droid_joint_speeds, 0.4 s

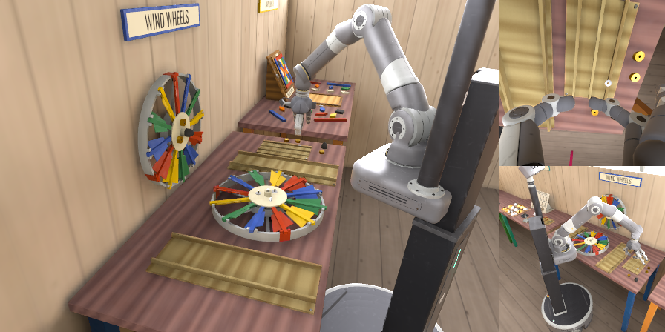R joints 26 41 10 91 -23 57 31, 628 -198 917, 0 0 -100, 51 -86 0, 22, tips 0 -24 157, 30 124 157, 0 21 160, -30 125 157. Torso joints 770. Base. Camera -291 1059 1520, 63 -63 -46, -70 -71 2

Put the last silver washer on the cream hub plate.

[0.06, 0.45, -0.12, -0.51, 0.03, 0.08, 0.03, 0.86, 0.000, 0.000, 0.000, 0.000, 0.000, 0.000, 0.000, 0.000, 0.000, 0.000, 0.000, 0.000, 0.000, 0.000, 0.000, 0.000]
